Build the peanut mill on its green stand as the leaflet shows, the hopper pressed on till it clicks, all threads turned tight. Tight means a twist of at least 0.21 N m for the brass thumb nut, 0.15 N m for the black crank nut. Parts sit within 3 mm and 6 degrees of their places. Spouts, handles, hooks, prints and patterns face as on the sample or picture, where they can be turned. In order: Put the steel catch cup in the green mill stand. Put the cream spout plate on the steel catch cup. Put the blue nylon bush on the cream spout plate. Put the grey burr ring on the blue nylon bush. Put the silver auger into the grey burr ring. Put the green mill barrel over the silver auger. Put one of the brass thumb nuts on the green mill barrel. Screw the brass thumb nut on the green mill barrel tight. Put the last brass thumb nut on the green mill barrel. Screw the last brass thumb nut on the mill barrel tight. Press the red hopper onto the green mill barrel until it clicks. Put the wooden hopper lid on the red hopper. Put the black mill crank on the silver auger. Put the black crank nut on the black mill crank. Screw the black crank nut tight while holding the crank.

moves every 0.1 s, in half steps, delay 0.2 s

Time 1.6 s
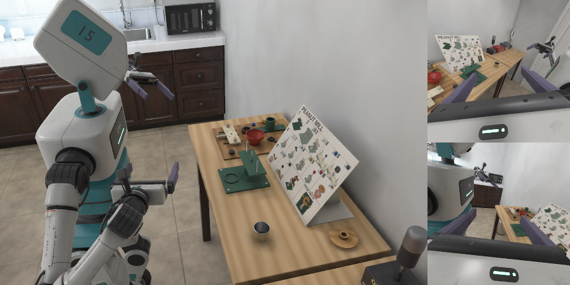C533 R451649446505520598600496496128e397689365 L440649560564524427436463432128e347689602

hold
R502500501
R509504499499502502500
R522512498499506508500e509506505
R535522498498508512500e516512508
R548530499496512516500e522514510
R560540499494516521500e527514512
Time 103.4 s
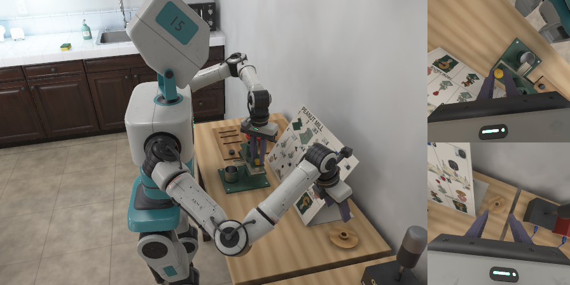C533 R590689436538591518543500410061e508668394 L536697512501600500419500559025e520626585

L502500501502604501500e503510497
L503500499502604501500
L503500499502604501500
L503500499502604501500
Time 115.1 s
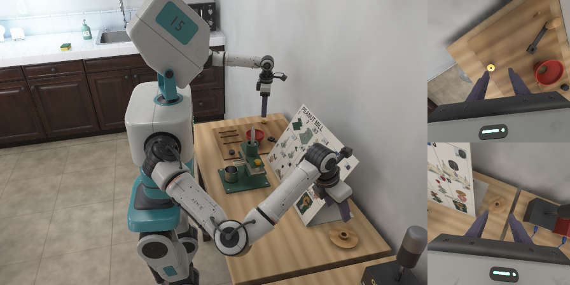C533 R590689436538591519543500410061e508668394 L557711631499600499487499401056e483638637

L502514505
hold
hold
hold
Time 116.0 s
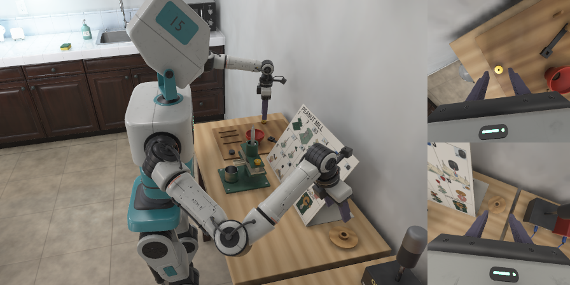C533 R590689436538591519543500410061e508668394 L558718636500600500492500400056e484640637

L502526501500500500460
L500514500500500500460
L501506498501500498460
L500502500500500500474
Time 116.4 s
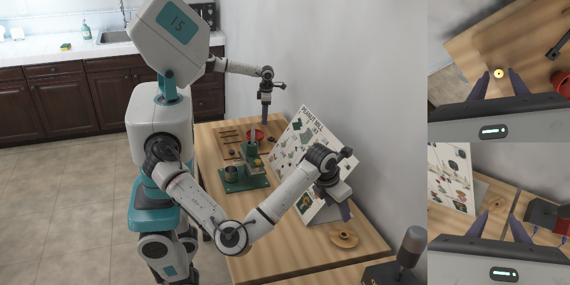C533 R590689436538591519543500410061e508668394 L558725636499600500492500400045e485643636

hold
hold
hold
hold
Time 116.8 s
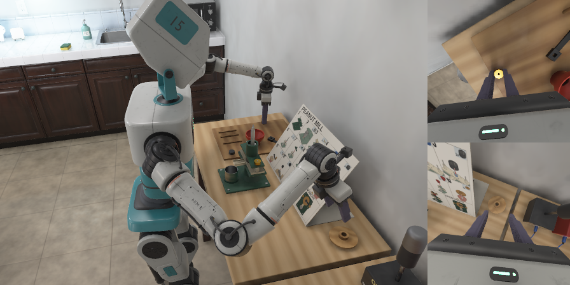C533 R590689436538591519543500410061e508668394 L559726636499600500492500400025e485643636

L499484497501496498500
L497464492500492500500
L491448470500484500500
L481446445500472500500
L476452426500458500500
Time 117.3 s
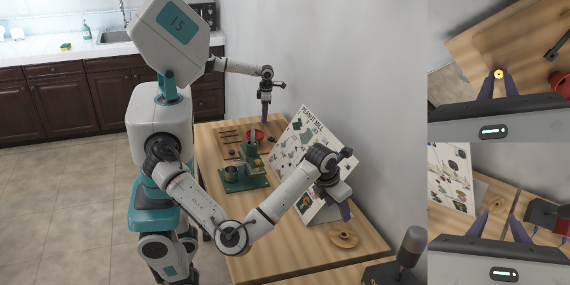C533 R590689436538591518543500410061e508668394 L558722636500600500495500400025e484642637

L472458415497450501500
L469462407497448501500e494476500
L468464403499452502500
L467466400499454502500
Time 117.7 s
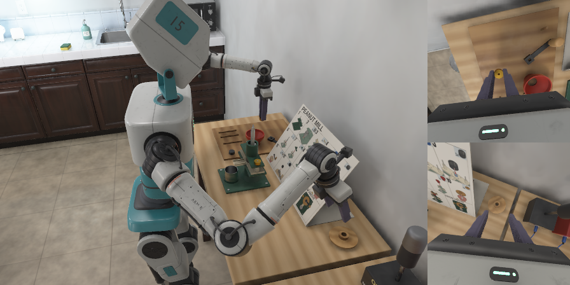C533 R590689436538591519543500410061e508668394 L553712621501600500523500403025e480638638

L467468400499454502500
L468468403499454502500
L469466401498454499500
L467466400498454499500
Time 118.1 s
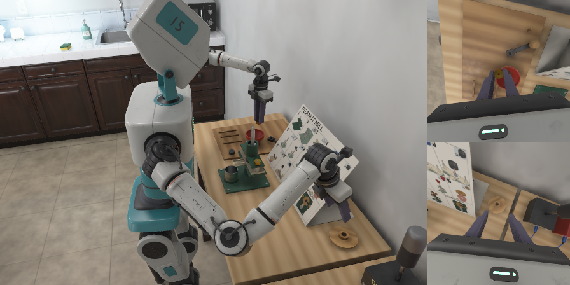C533 R590689436538591518543500410061e508668394 L546704599500600501556500417025e481633637

L466466402499456502500e530464473
L468468403499454502500e536460465
L468468403497452501500e536460460
L468470403497450501500
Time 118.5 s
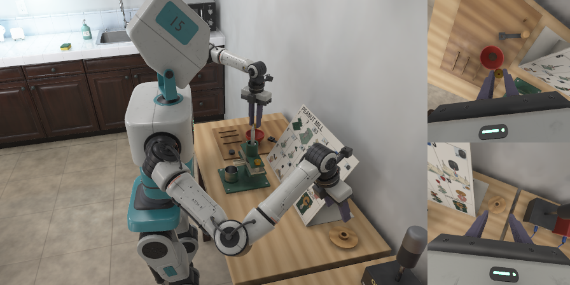C533 R590688436538591518543500410061e508668394 L539697578500600501580500440025e487627632

L470474408500448500500
L473482418500458500500
L479492431497472501500
L485506457497486501500
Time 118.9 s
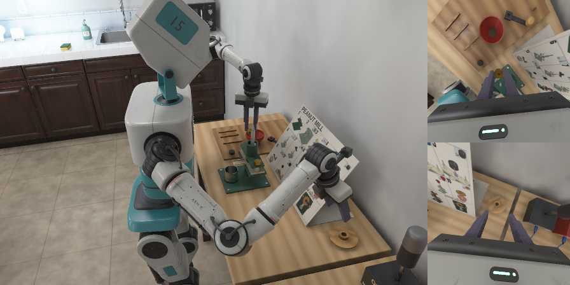C533 R590689436538591518543500410061e508668394 L532690557500600501596500473025e496618622

L493514480
L499510493
hold
L500500500
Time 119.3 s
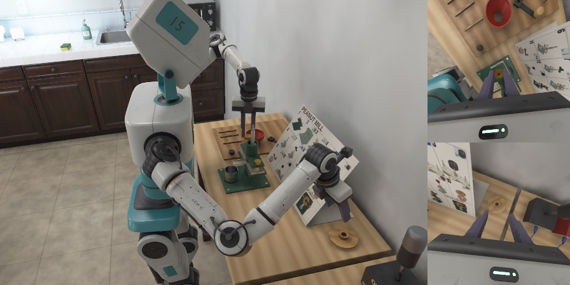C533 R590689436538591518543500410061e508668394 L529691547500600500599500486025e500616616

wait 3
L499502502
L498506504
L499508502
L500510500
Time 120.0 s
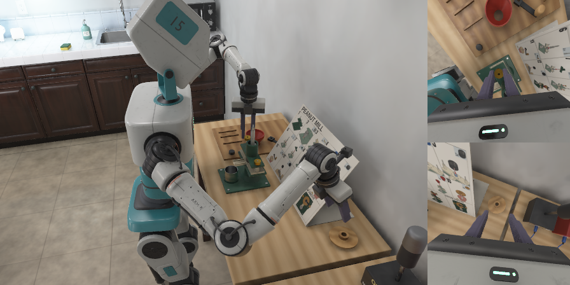C533 R590689436538591519543500410061e508668394 L529692547500600500599500486025e500616616

L500510500
L500510500
L500512500
L500512500
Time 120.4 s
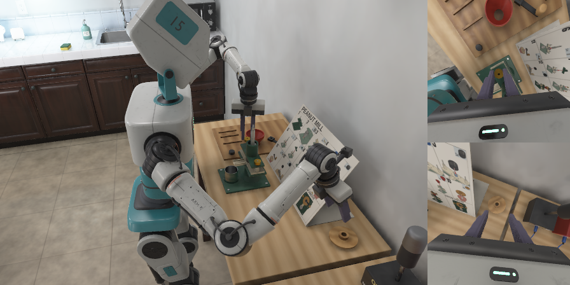C533 R590689436538591519543500410061e508668394 L529694547500600500599500486025e501617616

L500510500
L500508500
L500506500
hold
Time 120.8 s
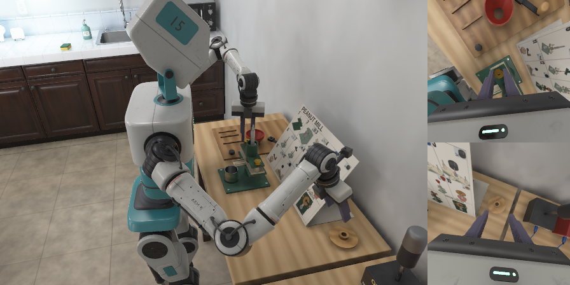C533 R590689436538591519543500410061e508668394 L528696547499600500599501486025e501618616

hold
L502502501498542499500
L502502501498586499500
L502502501501602498500e503510503
L500502500501602498500
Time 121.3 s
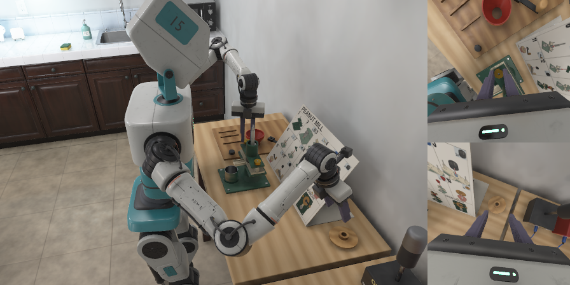C533 R590689436538591519543500410061e508668394 L528696547500600499597500474025e501619616

L500502500501602498500
L500502500500602500500
L499502502500602500500
L499502502498602499500
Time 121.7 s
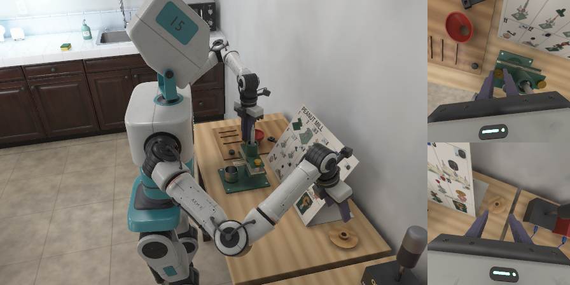C533 R590689436538591519543500410061e508668394 L529696546500600500552500414025e503622617

L499502502500602500500e502514505
L499502502500602500500
L498502504500602500500
L498502504500602500500e500512504
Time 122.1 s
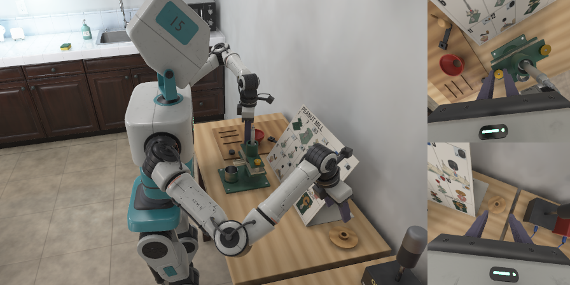C533 R590689435538591519543501410061e508668394 L529696546500600500478500402025e504626617

L498502504500602500500
L500502504500602500500
L500502504500602500500
L500502506500602500500e501512503
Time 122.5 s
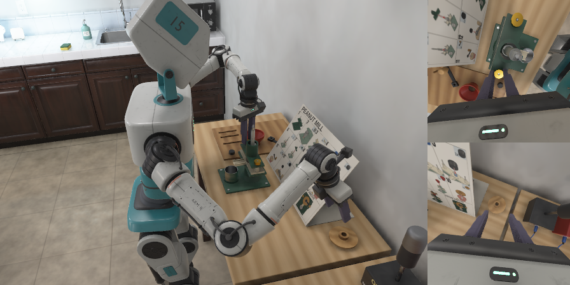C533 R590689435538591519543500410061e508668394 L529696546500600500411500454025e505629618

L500502506500602500500
L500502504501602498500
L502502505501602498500e502512501
L502502505501602498500
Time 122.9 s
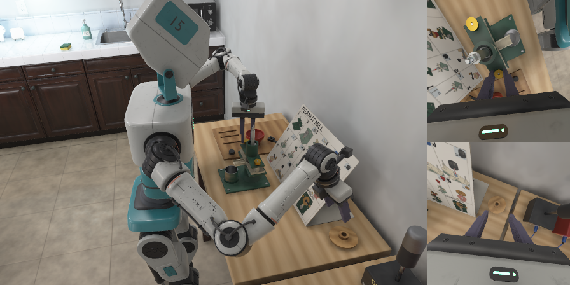C533 R590689435538591519543501410061e508668394 L528696546500600499402500519025e505631618

L502502505501602498500
L502502505501602498500e498506504
L502502505501602498500
L505502504501596498514
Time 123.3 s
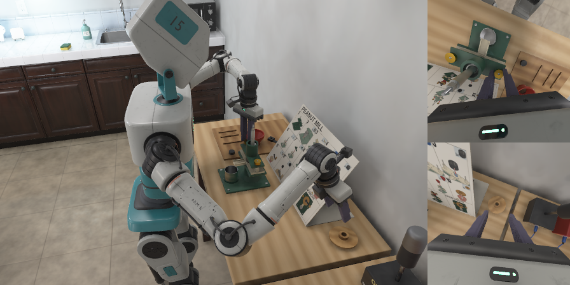C533 R590689435538591519543500410061e508668394 L528696546500600499443500582025e506634618

L505502504501566498500
L503502503499534497500
hold
L500500500500502500500
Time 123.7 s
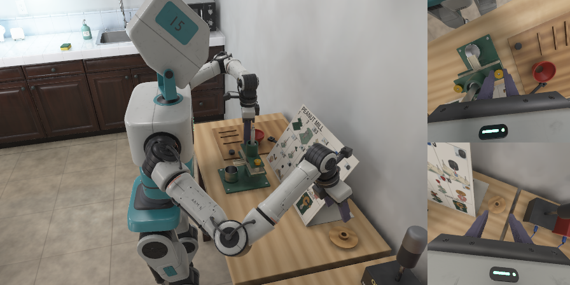C533 R590689436538591519543500410061e508668394 L528697546500600500505500600031e506636618

hold
hold
hold
hold
